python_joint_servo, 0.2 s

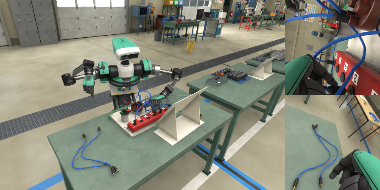R joints 81 76 -31 121 77 -99 44, 464 -325 285, 1 1 -100, 99 -14 1, 16, tips 15 25 124, 16 68 125, 6 44 74, -10 40 66, -21 39 60. L joints 82 72 -76 115 119 -31 -84, 538 138 117, 61 -27 -75, 10 96 -26, 2, tips 10 -36 125, 16 -60 127, 6 -45 63, -10 -44 56, -22 -42 51. Torso joints 178. Base. Camera 1649 -332 917, -83 27 -48, 29 96 4
right.servo_j([1.416, 1.326, -0.549, 2.104, 1.339, -1.736, 0.759])
right.gripper.move(0.016)
right.move_thumb(0.015, 0.025, 0.124)
right.move_index(0.016, 0.068, 0.125)
right.move_middle(0.006, 0.044, 0.074)
right.move_ring(-0.010, 0.040, 0.066)
right.move_little(-0.021, 0.039, 0.060)
left.servo_j([1.432, 1.265, -1.319, 2.011, 2.074, -0.540, -1.459])
left.gripper.move(0.002)
left.move_thumb(0.010, -0.036, 0.125)
left.move_index(0.016, -0.060, 0.127)
left.move_middle(0.006, -0.045, 0.063)
left.move_ring(-0.010, -0.044, 0.056)
left.move_little(-0.022, -0.042, 0.051)
torso.move(0.178)
base.move(0.000, 0.000, 0.000)

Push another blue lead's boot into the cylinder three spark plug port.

right.servo_j([1.421, 1.316, -0.552, 2.101, 1.334, -1.743, 0.760])
right.gripper.move(0.015)
right.move_thumb(0.015, 0.026, 0.124)
right.move_index(0.015, 0.068, 0.125)
left.servo_j([1.417, 1.264, -1.310, 1.997, 2.109, -0.545, -1.498])
left.gripper.move(0.000)
left.move_thumb(0.016, -0.050, 0.121)
left.move_index(0.018, -0.042, 0.121)
left.move_middle(0.006, -0.045, 0.064)
left.move_ring(-0.010, -0.043, 0.056)
